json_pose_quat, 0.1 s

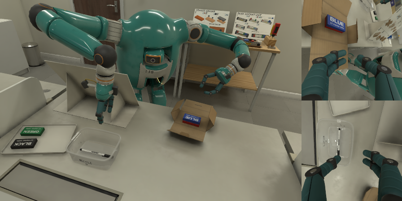R 465 -337 908, -5 -12 -99, -91 42 -1, 54, tips 0 -36 146, 12 35 147, -12 35 147. L 349 198 877, -7 -79 -61, -56 -48 68, 26, tips 0 22 146, 12 -21 146, -12 -21 146. Base. Camera 1037 -358 1345, -78 29 -56, 32 95 4
{"right": {"position": [0.465, -0.337, 0.908], "rotation": [0.051, 0.538, -0.841, 0.037], "gripper": 0.054, "thumb": [0.000, -0.036, 0.146], "index": [0.012, 0.035, 0.147], "middle": [-0.012, 0.035, 0.147]}, "left": {"position": [0.349, 0.198, 0.877], "rotation": [0.431, 0.853, -0.276, 0.098], "gripper": 0.026, "thumb": [0.000, 0.022, 0.146], "index": [0.012, -0.021, 0.146], "middle": [-0.012, -0.021, 0.146]}, "base": [0.000, 0.000, 0.000]}

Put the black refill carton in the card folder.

{"right": {"position": [0.455, -0.392, 0.901], "rotation": [0.051, 0.553, -0.831, 0.038], "thumb": [0.000, -0.037, 0.146], "index": [0.012, 0.036, 0.147], "middle": [-0.012, 0.036, 0.147]}, "left": {"index": [0.012, -0.021, 0.147], "middle": [-0.012, -0.022, 0.147]}}
